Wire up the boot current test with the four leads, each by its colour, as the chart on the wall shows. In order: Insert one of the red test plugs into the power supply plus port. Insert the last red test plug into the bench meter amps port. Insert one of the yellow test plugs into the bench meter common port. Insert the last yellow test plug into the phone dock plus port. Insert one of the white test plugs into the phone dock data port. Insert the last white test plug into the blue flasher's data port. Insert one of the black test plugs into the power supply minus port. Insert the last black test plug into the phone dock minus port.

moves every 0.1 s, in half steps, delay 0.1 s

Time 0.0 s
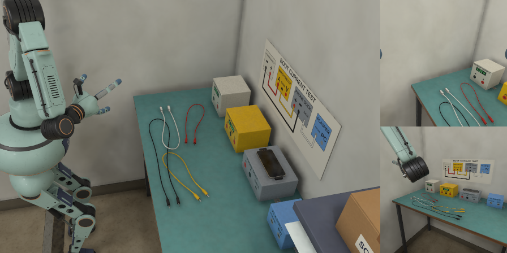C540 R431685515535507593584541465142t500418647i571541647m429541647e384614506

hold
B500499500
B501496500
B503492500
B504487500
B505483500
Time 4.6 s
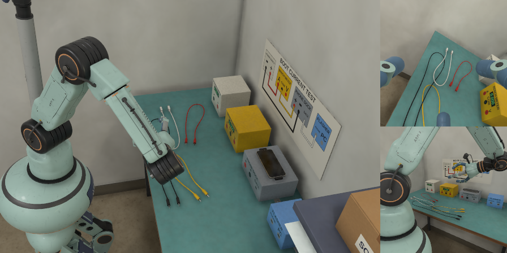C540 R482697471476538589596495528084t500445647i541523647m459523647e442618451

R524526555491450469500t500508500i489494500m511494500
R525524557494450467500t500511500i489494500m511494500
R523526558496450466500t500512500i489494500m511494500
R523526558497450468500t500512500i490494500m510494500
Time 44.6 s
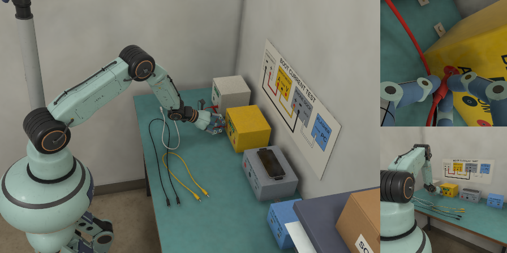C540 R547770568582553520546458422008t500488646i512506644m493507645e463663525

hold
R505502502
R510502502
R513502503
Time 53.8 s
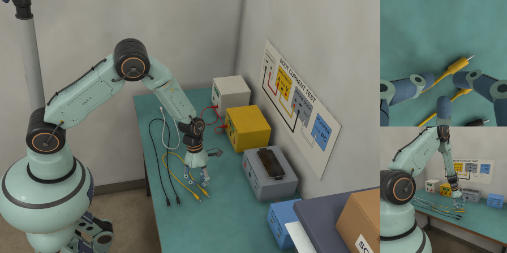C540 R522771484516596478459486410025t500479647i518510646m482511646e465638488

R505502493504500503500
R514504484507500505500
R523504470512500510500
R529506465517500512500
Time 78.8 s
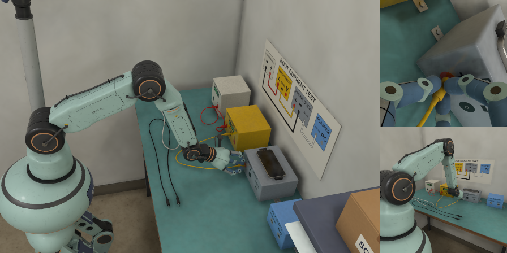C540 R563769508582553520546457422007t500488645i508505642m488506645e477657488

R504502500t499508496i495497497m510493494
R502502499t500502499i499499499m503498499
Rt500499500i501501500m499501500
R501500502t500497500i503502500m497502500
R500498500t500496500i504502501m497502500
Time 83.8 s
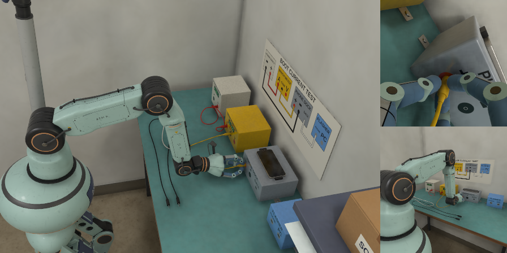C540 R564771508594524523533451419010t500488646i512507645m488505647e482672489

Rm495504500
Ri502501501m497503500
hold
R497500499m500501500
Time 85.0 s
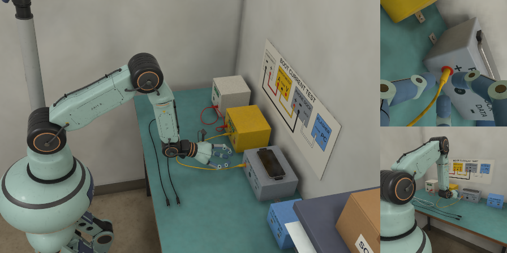C540 R548762513590542513535449421022t500481646i517509647m483510646e472651497

R436494591501508542500
R437494593508506543500
R437496593516504546500
R439496592524504546500
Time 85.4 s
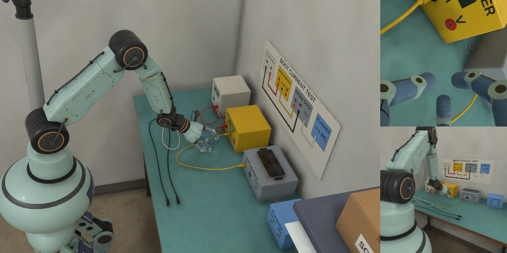C540 R533761532573568507544461419022t500481646i517509647m483510646e458639507

R442498588530502545500
R442500588534500545500
R442502588535500547500
R444502589535502547500
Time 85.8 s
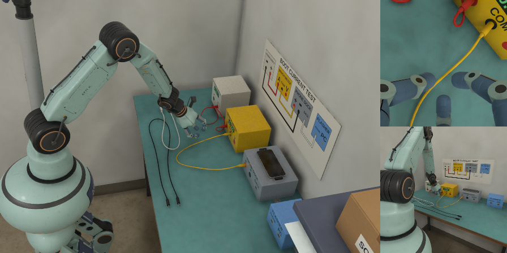C540 R518761552547585522550495414022t500481646i517509647m483510646e453634509

R445502586534500550500
R445504586535500552500
R446506584536500549500
R447510581540498547500
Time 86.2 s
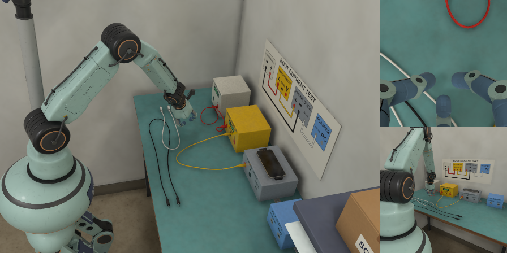C540 R504762572515588545544535417022t500481646i517509647m483510646e454637511

R448512578545498544500
R452516574546500542500
R460522563543504536500
R469528545534504527500
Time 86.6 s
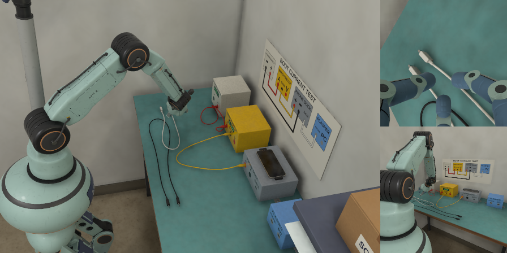C540 R491763591487570570526570434022t500481646i517509647m483510646e460648516

R482532522522504518500
R496532505
R501520497504502503500
hold
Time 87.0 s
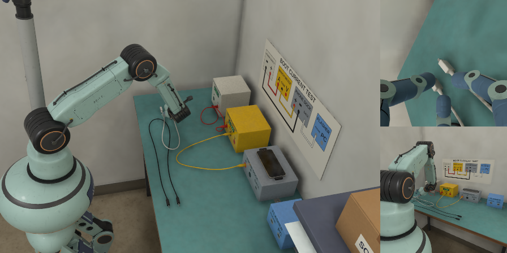C540 R487769598480555581513583447022t500481646i517509647m483510646e465659519

hold
R500502500
hold
hold
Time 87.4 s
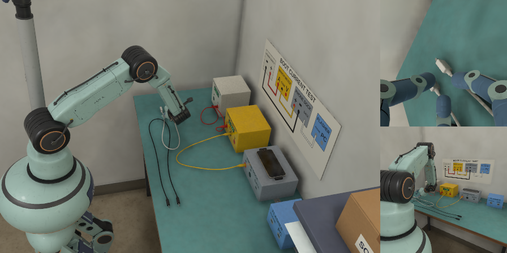C540 R487770597480554582513584447022t500481646i517509647m483510646e465660519

R498504510
R495508521500498500500
R490512537500496500500
R487516545
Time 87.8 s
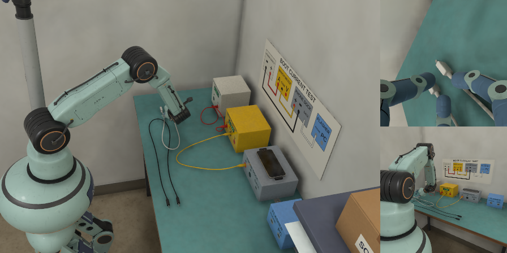C540 R486771600480554582513584447022t500481646i517509647m483510646e465662520

R490520539500498500500
R494518528
R495518516
R496514511
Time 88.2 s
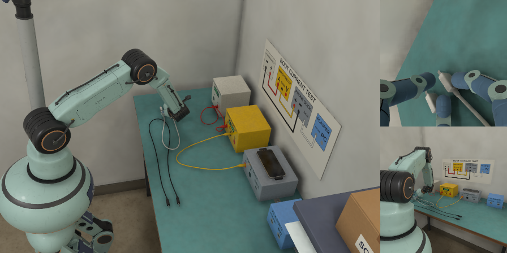C540 R484774608478554581514584447022t500481646i517509647m483510646e464667525

hold
hold
Rt500500501
hold
Rt500504500i496498500m504498500
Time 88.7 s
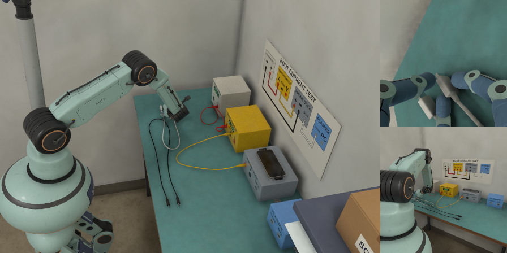C540 R484776609478554581514584448022t500481646i517509647m483509646e464669526

R500502500t500505500
R500504500t500505500i495498500m504498500
R500506500t500505500i495498500m504498500
Rt500505500i495498500m504498500
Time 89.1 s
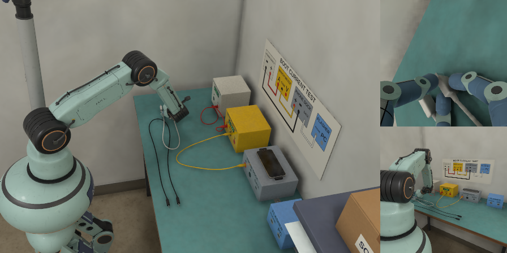C540 R484777609478554581514584448014t500485647i513507647m487507646e464669526

R500504500t500505500i497499500m502500500
Rt500503499i496499498m503499499
Rt500506497i492496496m508497497
hold
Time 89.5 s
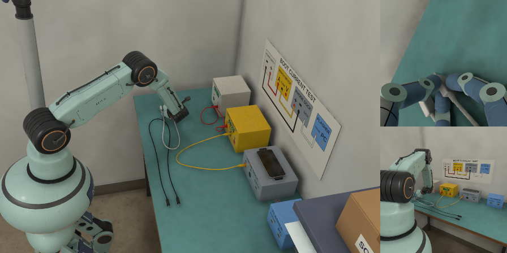C540 R484777609478554581514584448009t500488648i511505647m488506647e464669526

hold
hold
R500488500t500507497i491496496m509497496
R502472499497500499500t500511494i485493492m514493492
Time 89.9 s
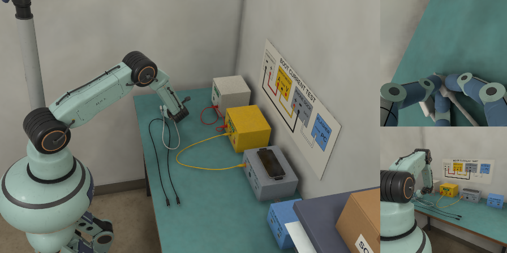C540 R484777609478554581514584448007t500489647i511505647m489505647e464670526

R505454488492502493500t500514492i481490488m519490488
R511444474482504487500
R523452452474506484500t500513493i481490488
R534468434469510484500
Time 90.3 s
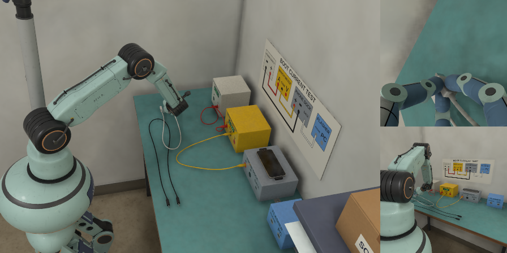C540 R485768606483561578517579442005t500491646i510504647m489505646e461658524

R538480425469514484500
R537486423469514484500
R538490420470516481500
R540492419472516481500
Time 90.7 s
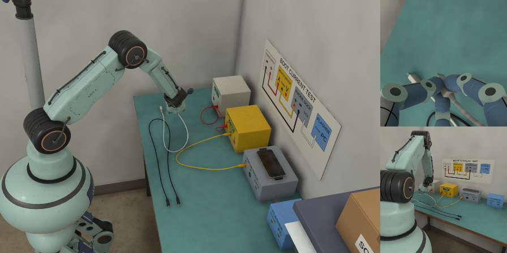C540 R494763590498578563520562424004t500491646i510504647m489505646e457644517

R541492417471516479500
R541494417473518478500
R541496417475518477500
R540498415475516477500
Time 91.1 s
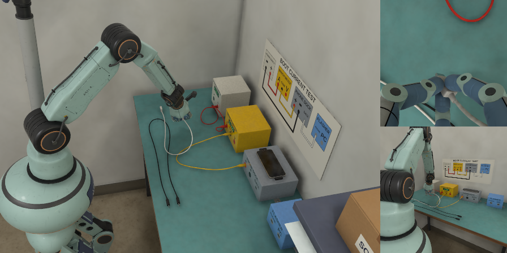C540 R503761572518587546518543411004t500491646i510504647m489505646e453636511

R541498414475516477500
R541500414474518475500
R541502414472518476500
R540502415473516478500
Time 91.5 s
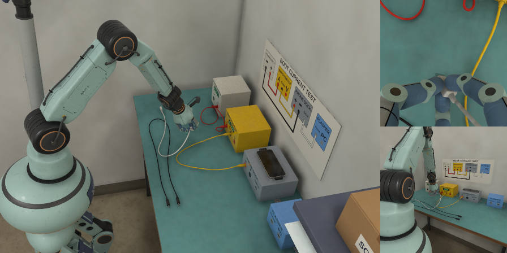C540 R513760553538589526512523403004t500491646i510504647m489505646e452632507

R541502412473516478500
R542502411474516475500
R544502410475516472500
R546504409477516472500
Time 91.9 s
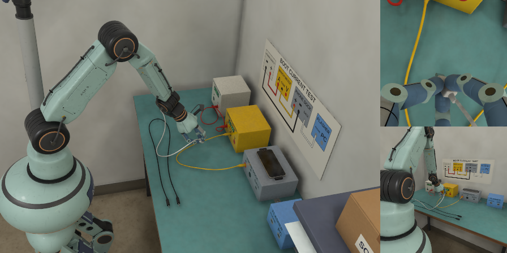C540 R523760533555583504503503400004t500491646i510504647m489505646e453633505

R548504408479514472500
R549504406480514470500
R550504405482514469500
R552506404484514468500
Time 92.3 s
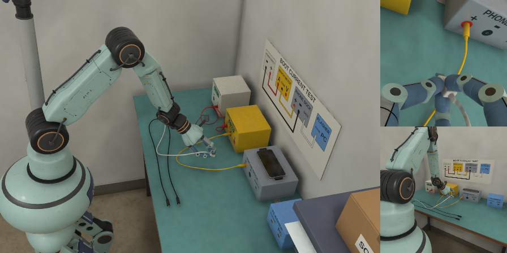C540 R534760512571569486491488401004t500491646i510504647m489505646e459637503

R554506403487512466500
R554508403489510465500
R556510407493508463500
R558514415494506462500
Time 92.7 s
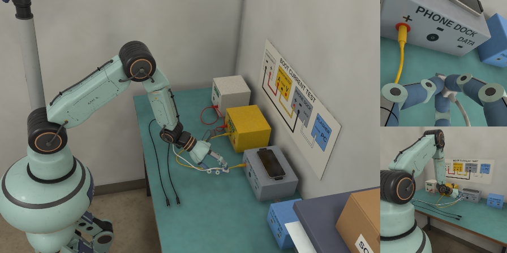C540 R546760491584548473479483404004t500491646i510504647m489505646e469647498

R558524437497504463500
R553532464499500467500
R542530485499498476500
R526522498500496487500
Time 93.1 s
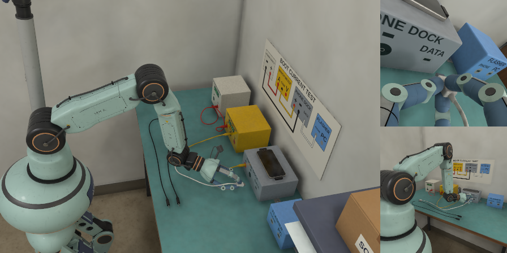C540 R559763477592524470472488405004t500491646i510504647m489505646e479664491

R512512501
R504506500501500497500
hold
hold
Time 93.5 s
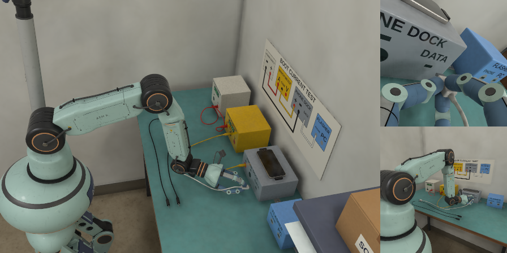C540 R562766477594518471473490404004t500491646i510504647m489505646e482671491

R505506502498498501500i482491488m518491489
R513512503498496501500t500511494i483491489m516492490
R518516504498494501500t500510495i484492491m516493491
R521514505i485492491m515493491
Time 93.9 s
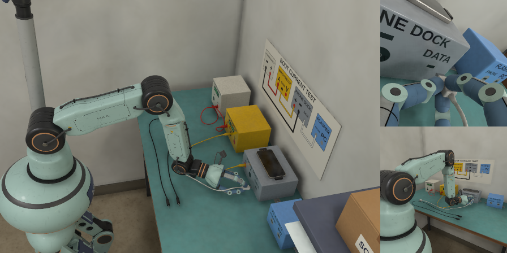C540 R564767478594518472474489404004t500491646i510505647m489505646e482673490

R518508504498498501500
R513504504t500509495i485493491m514493492
R511500504
R510500502m514494492
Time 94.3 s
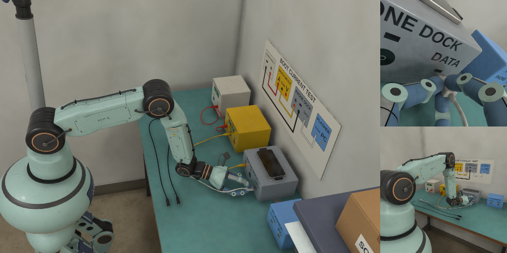C540 R568770479595518474476488404005t500491646i510505647m489505647e483675490

R510500502499498503500
R508502503496498506500
R510504502489498510500i487493492
R510508502487498514500
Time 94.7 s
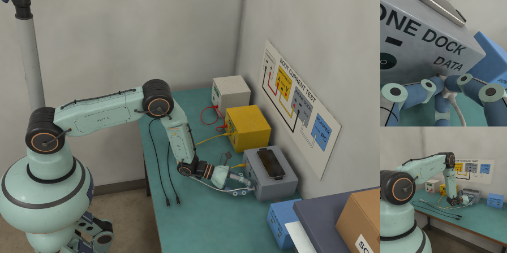C540 R569770479595520474477486404005t500492646i509505646m489505647e483675490

R513506503492498511500
R516504501
R514504502
R511504499498500501500
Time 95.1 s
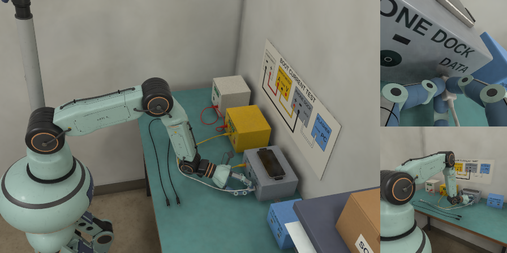C540 R570770480594524474479478405004t500494644i508507646m487504647e483674490

hold
hold
R506502499
R504500498
